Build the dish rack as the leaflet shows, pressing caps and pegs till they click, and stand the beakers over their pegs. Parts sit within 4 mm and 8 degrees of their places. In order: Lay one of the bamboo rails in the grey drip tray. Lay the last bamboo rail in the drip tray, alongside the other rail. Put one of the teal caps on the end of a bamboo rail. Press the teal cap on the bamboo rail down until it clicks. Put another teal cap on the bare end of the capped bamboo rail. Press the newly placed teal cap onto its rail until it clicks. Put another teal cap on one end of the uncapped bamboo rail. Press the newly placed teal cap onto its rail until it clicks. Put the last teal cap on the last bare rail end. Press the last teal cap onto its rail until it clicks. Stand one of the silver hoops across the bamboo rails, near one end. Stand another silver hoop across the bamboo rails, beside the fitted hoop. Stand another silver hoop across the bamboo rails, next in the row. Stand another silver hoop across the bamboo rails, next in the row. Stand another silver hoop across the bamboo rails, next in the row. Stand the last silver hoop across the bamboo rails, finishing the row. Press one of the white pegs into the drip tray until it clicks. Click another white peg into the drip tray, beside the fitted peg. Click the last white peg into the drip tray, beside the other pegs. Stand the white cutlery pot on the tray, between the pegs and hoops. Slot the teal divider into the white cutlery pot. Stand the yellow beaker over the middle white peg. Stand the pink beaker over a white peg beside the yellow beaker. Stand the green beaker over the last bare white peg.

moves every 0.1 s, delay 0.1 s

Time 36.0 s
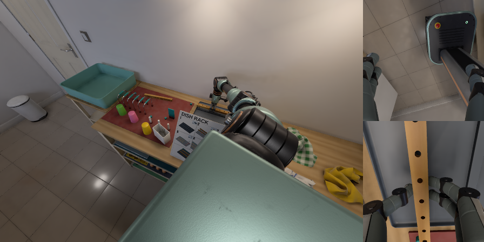C551 R560672420499600500460500408017t500479645i512513646m488513646e563591344 L439684196506600500575496566126t500575645i512426647m488426647e487608139 E450551

R500493499
R500489499
R500488498
R500491498
hold
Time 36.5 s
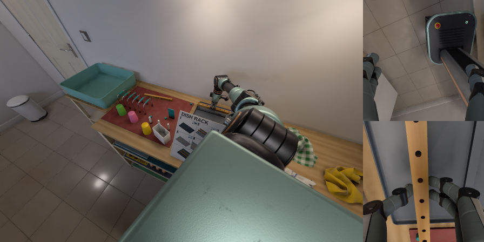C551 R560669419499600499460499408017t500479645i512513647m488513646e566589343 L439684196506600499575496566126t500575645i512426647m488426647e487608138 E450551

hold
hold
hold
R498503499
R497506500
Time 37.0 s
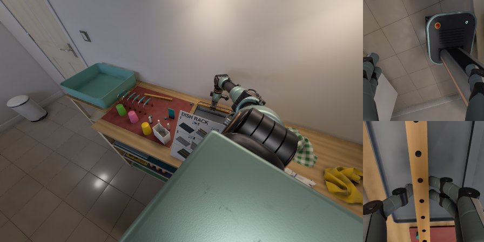C551 R560669419499600499460499408017t500479645i512513647m488513646e567589343 L439684196506600499575496566126t500575645i512426647m488426647e487608138 E450551

R497507500
R498506500
R499507498
R500506498
hold
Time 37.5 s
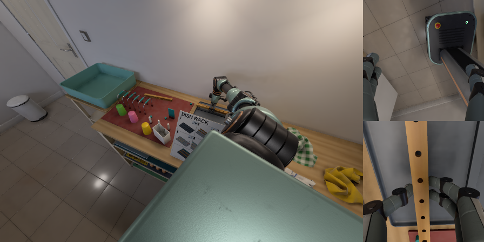C551 R559672420499600500460499408017t500479645i512513647m488513646e563591344 L439684196506600499575496566126t500575645i512426647m488426647e487608138 E450551

R500505498
hold
hold
R500498499
R500493499
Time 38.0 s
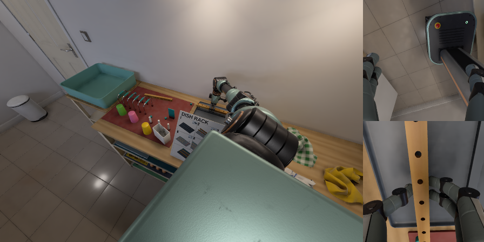C551 R559673420499600500460500408017t500479645i512513647m488513646e562591344 L439684196506600500575496566126t500575645i512426647m488426647e487608139 E450551

R500489499
R501488498
R500491498
hold
hold
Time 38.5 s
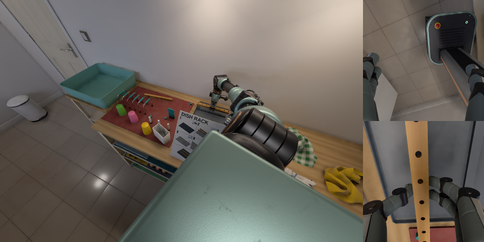C551 R559670419500600499460499408017t500479645i512513647m488513646e565590343 L439684196506600499575496566126t500575645i512426647m488426647e487608138 E450551

hold
hold
hold
R500493499
R500489498
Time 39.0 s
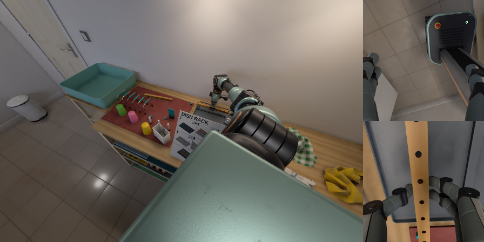C551 R559669419499600499460499408017t500479645i512513647m488513646e565590343 L439684196506600499575496566126t500575645i512426647m488426647e487608138 E450551

R500491498
hold
hold
B500500501
B497496511
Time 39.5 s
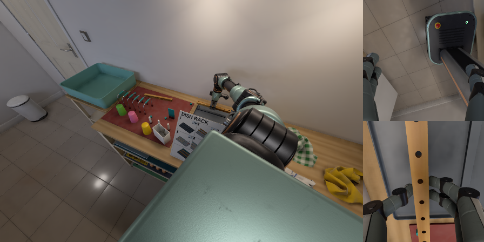C551 R559667419499600499460499408017t500479645i512513647m488513646e567588343 L439684196506600499575496566126t500575645i512426647m488426647e487608138 E450551

B493490528
B490485542
B490484544
B492487534
B496494517
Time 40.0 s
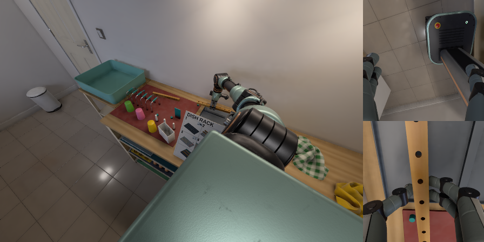C551 R559667419499600499460499408017t500479645i512513647m488513646e567588343 L439684196506600499575496566126t500575645i512426647m488426647e487608139 E450551

hold
hold
hold
hold
hold
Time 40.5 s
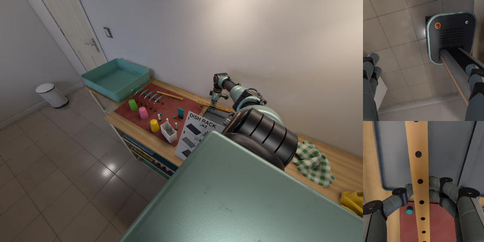C551 R559666419500600500460499408017t500479645i512513647m488513646e568588343 L440684196506600500575495566126t500575645i512426647m488426647e487608138 E450551

hold
hold
hold
hold
hold
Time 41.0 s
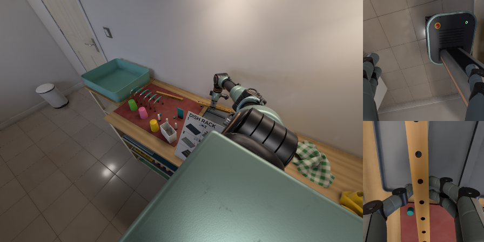C551 R559667419499600499460499408017t500479645i512513647m488513646e567588343 L439684196506600499575496566126t500575645i512426647m488426647e486608138 E450551

R506494496500501500500
R514490492500503500500
R524491486500505500500
R530495482499506501500
R530499481499506501500
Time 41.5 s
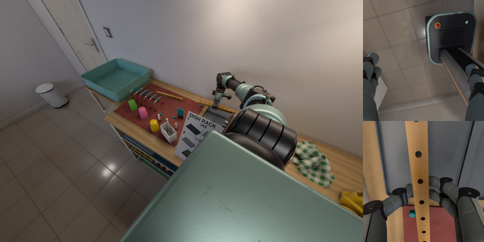C551 R565665416500600499456499410017t500479645i512513647m488513646e575583341 L439684196506600499575496566126t500575645i512426647m488426647e487608138 E450551

R527504483499506501500
R519509488499505501500
R509513494
R502511498t500510497i500491497m500491497
hold
